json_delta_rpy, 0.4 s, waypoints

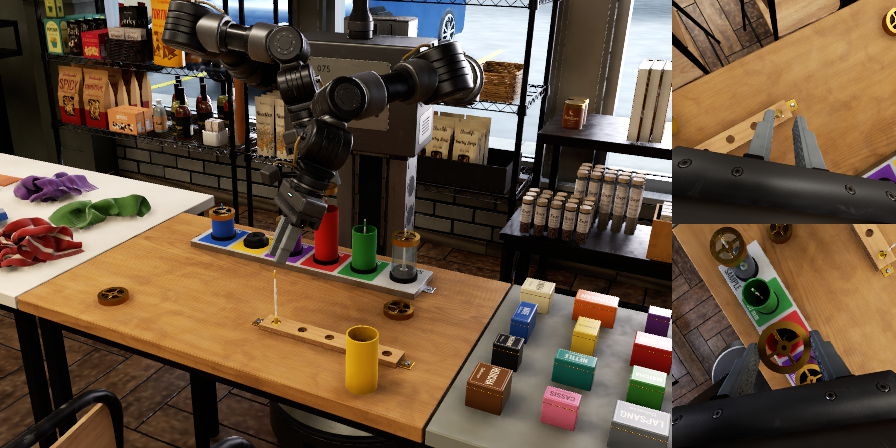R 470 75 191, 17 33 -93, 90 -43 1, 58. L 736 102 150, 29 -31 -91, -72 -70 1, 22. Base. Camera 1736 604 669, -86 -34 -38, -37 93 1

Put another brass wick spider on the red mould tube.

{"right": {"position": {"x": -3.4, "y": 3.6, "z": -7.1}, "rotation": {"roll": 0.1, "pitch": 0.2, "yaw": 0.1}, "grip": 0.46}, "left": {"position": {"x": 9.5, "y": 0.3, "z": -6.1}, "rotation": {"roll": 0.3, "pitch": -0.4, "yaw": 0.2}}}
